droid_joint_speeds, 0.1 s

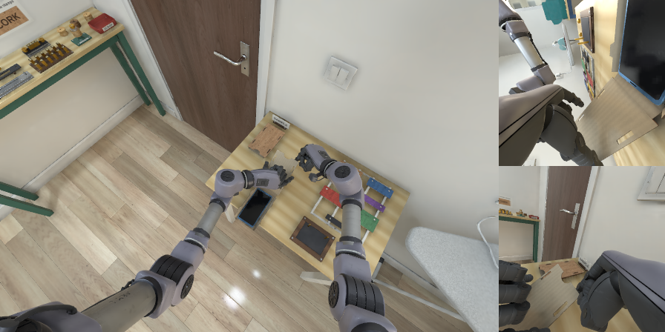R joints 28 -1 50 -129 46 138, 629 -38 94, 4 45 -89, 91 36 22, 0, tips 21 44 80, 20 45 124, 5 43 75, -11 40 66, -27 38 60. L joints 12 -5 57 -99 50 7, 574 17 81, 86 -26 -43, 24 96 -11, 66, tips 15 9 124, 25 -101 126, 5 -43 75, -11 -40 66, -27 -38 59. Torso joints 635. Base. Head 18 65. Camera 218 19 846, 40 13 -91, 31 -95 0

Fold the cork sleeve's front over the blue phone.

[0.00, 0.00, 0.00, 0.00, 0.00, 0.00, 1.00, 0.000, 0.000, 0.000, 0.000, 0.000, 0.000, 0.000, 0.000, 0.000, 0.000, 0.000, 0.000, 0.000, 0.000, 0.000, -0.17, 0.03, 0.30, -0.23, 0.05, 0.31, 0.27, 0.003, 0.023, -0.012, 0.010, -0.020, -0.011, 0.000, 0.000, 0.000, 0.000, 0.000, 0.000, 0.000, 0.000, 0.000, 0.000, 0.000, 0.000, 0.00, 0.00, 0.00]
